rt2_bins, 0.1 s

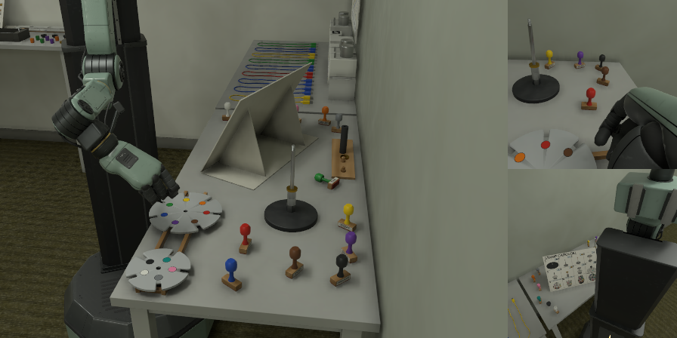R 521 65 116, -29 34 -89, 81 59 -4, 25, tips 22 25 129, 22 87 131, 8 53 90, -13 48 80. Base. Camera 1563 -38 728, -84 27 -47, 31 95 0

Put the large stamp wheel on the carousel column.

0 128 128 128 128 128 128 200 128 128 128 128 128 128 128 128 128 128 128 128 113 128 128
